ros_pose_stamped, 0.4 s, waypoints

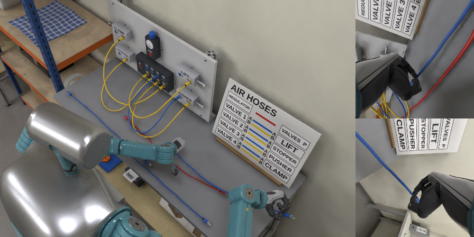R 550 -502 155, 6 -72 -69, 100 2 6, 0, tips 18 36 107, 20 54 108, 6 45 62. L 533 48 32, 7 47 -88, -100 0 -7, 0, tips 16 -34 107, 19 -51 108, 6 -44 63. Base. Camera -98 -592 1337, 46 44 -77, 69 -72 0
right_pose: {position: {x: 0.5498, y: -0.5019, z: 0.1550}, orientation: {x: 0.654, y: 0.646, z: -0.254, w: 0.301}}
right_gripper: {position: 0.0000}
right_thumb: {thumb_x: 0.0177, thumb_y: 0.0365, thumb_z: 0.1065}
right_index: {index_x: 0.0195, index_y: 0.0536, index_z: 0.1084}
right_middle: {middle_x: 0.0062, middle_y: 0.0452, middle_z: 0.0621}
left_pose: {position: {x: 0.5331, y: 0.0479, z: 0.0319}, orientation: {x: -0.691, y: 0.681, z: 0.145, w: 0.195}}
left_gripper: {position: 0.0000}
left_thumb: {thumb_x: 0.0164, thumb_y: -0.0344, thumb_z: 0.1068}
left_index: {index_x: 0.0191, index_y: -0.0509, index_z: 0.1084}
left_middle: {middle_x: 0.0064, middle_y: -0.0444, middle_z: 0.0627}
base: {forward: 0.0000, left: 0.0000, turn_left: 0.000}

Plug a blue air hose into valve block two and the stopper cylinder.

right_pose: {position: {x: 0.5451, y: -0.4544, z: 0.1625}, orientation: {x: 0.596, y: 0.688, z: -0.250, w: 0.331}}
right_thumb: {thumb_x: 0.0188, thumb_y: 0.0427, thumb_z: 0.1033}
right_index: {index_x: 0.0203, index_y: 0.0478, index_z: 0.1052}
right_middle: {middle_x: 0.0062, middle_y: 0.0443, middle_z: 0.0630}
left_pose: {position: {x: 0.5421, y: 0.0516, z: 0.0722}, orientation: {x: -0.652, y: 0.713, z: 0.138, w: 0.219}}
left_thumb: {thumb_x: 0.0176, thumb_y: -0.0395, thumb_z: 0.1045}
left_index: {index_x: 0.0203, index_y: -0.0452, index_z: 0.1050}
left_middle: {middle_x: 0.0063, middle_y: -0.0439, middle_z: 0.0634}
base: {forward: 0.0003, left: 0.0004, turn_left: 0.000}
